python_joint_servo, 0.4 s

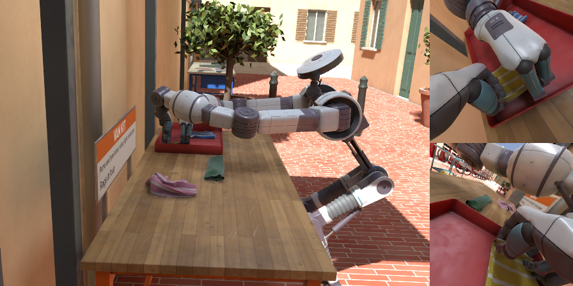R joints 116 22 -74 76 117 -55 -49, 830 148 888, 0 35 -94, 0 94 35, 7, tips 21 46 152, 30 72 154, 6 73 154. L joints 124 24 -73 54 96 -91 -60, 932 149 887, 0 30 -96, 0 96 30, 6, tips 22 -46 153, 30 -72 154, 6 -72 154. Torso joints 266. Base. Camera 693 2260 1459, 0 -97 -26, -100 -1 4
right.servo_j([2.019, 0.385, -1.287, 1.326, 2.043, -0.966, -0.852])
right.gripper.move(0.007)
right.move_thumb(0.021, 0.046, 0.152)
right.move_index(0.030, 0.072, 0.154)
right.move_middle(0.006, 0.073, 0.154)
left.servo_j([2.160, 0.413, -1.279, 0.940, 1.668, -1.583, -1.041])
left.gripper.move(0.006)
left.move_thumb(0.022, -0.046, 0.153)
left.move_index(0.030, -0.072, 0.154)
left.move_middle(0.006, -0.072, 0.154)
torso.move(0.266)
base.move(0.000, 0.000, 0.000)

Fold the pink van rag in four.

right.servo_j([2.011, 0.383, -1.279, 1.327, 2.046, -0.958, -0.860])
right.gripper.move(0.020)
right.move_thumb(0.021, 0.038, 0.153)
right.move_index(0.030, 0.077, 0.154)
right.move_middle(0.006, 0.077, 0.154)
left.servo_j([2.163, 0.412, -1.281, 0.935, 1.666, -1.592, -1.041])
left.gripper.move(0.017)
left.move_thumb(0.021, -0.039, 0.153)
left.move_index(0.030, -0.077, 0.155)
left.move_middle(0.006, -0.076, 0.155)
